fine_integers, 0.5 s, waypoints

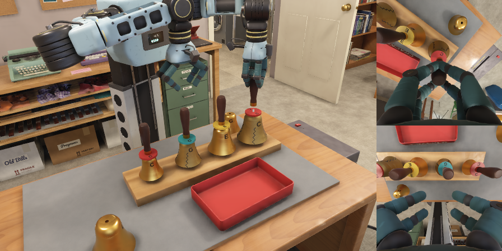R 393 -188 281, 0 0 -100, -34 -94 0, 40, tips 19 -28 113, 19 28 113, -19 28 113, -19 -28 113. L 505 13 253, 0 0 -100, -23 97 0, 0, tips 19 4 130, 19 -5 131, -19 -4 130, -19 5 130. Base. Camera 946 -747 599, -61 62 -49, 74 67 -6
39265,-18792,28064,-30924,5406,38,4030,1868,-2838,11281,1857,2812,11292,-1857,2819,11317,-1857,-2811,11290,50523,1321,25294,3690,-31197,-55,0,1901,367,12972,1857,-526,13058,-1857,-445,12967,-1857,476,12986,0,0,0

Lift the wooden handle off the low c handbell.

44473,-9523,26480,-30927,5411,30,4074,1866,-2858,11308,1857,2842,11302,-1857,2893,11351,-1857,-2819,11307,46083,10770,25802,2702,-31302,50,2,1803,-2597,10654,1857,3671,9032,-1857,3621,9177,-1857,-3608,9189,-15,-3,1
